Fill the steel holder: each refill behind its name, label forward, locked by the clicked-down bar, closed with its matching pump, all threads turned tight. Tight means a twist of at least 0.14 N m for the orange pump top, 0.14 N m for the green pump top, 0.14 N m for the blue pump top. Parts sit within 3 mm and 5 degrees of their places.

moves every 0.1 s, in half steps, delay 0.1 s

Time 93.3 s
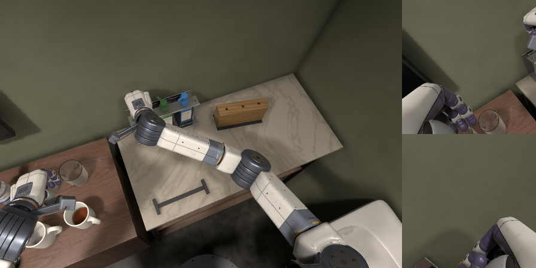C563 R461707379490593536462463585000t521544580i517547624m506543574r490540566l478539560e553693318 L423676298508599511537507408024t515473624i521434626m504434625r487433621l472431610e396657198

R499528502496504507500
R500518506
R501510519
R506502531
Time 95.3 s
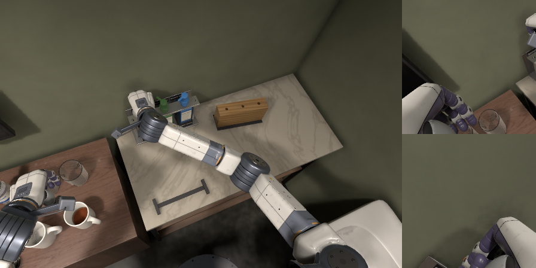C563 R462712384487593533465464587000t521544580i518544623m506543574r490540566l478539560e554695318 L423676298508599511537507408024t515473624i521434626m504434625r487433621l472431610e396657198

R556502516
R555504491i499503501
R545502467i499504501
R526502454i499503501
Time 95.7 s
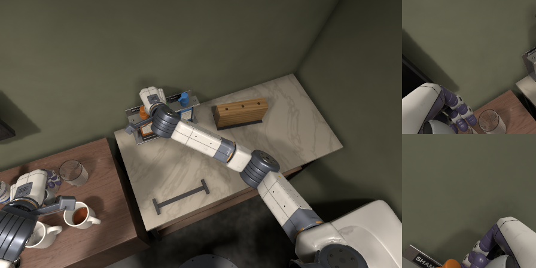C563 R472712384487593534466464587000t521544580i517548624m506543574r490540566l478539560e563699319 L423676299508599511537507408024t515473624i521434626m504434625r487433621l472431610e396657198

R501502446
R477502451i499502501
R456500466
R445500488i500498499
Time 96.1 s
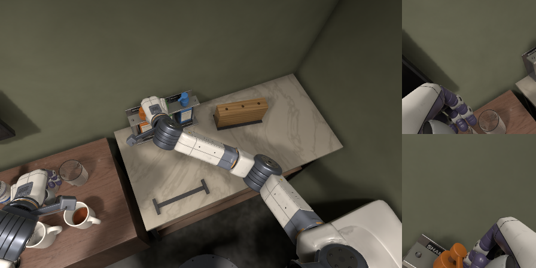C563 R471713376487593534466464587000t521544580i517551625m506543574r490540566l478539560e564701318 L423676298508599511537507408024t515473624i521434626m504434625r487433621l472431610e396657198

R446500513
R457500533
R479502550i499502501e477468508
R503502553
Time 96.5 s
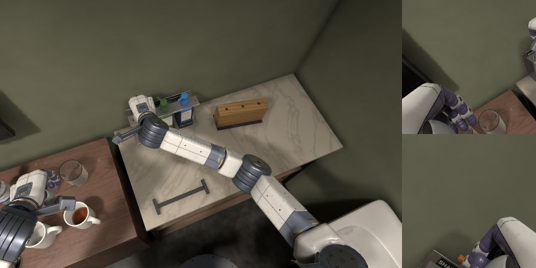C563 R461713379487593533465464587000t521544580i518545624m506543574r490540566l478539560e554698316 L423676298508599511537507408024t515473624i521434626m504434625r487433621l472431610e396657198

R530502548
R547502531i499504501
R556502508
R553502484i499504501
